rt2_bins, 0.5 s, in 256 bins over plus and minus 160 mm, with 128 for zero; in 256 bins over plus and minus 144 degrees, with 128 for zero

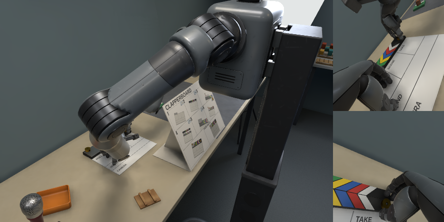R 534 -28 37, 0 0 -100, 88 -47 0, 29, tips 17 24 124, 26 69 124, 6 69 125, -13 42 58. L 458 170 20, -1 0 -100, -85 53 1, 37, tips 17 -20 124, 26 -74 125, 6 -74 124, -13 -40 66. Base. Camera -115 779 711, 41 -77 -49, -87 -49 4

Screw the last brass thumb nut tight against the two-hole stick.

0 127 129 128 128 128 182 165 128 130 129 128 128 128 128 128 128 128 127 131 128 128 128 128 128 128 153 128 128 128 128 128 128 128 128 128 128 128 128 128 128 128
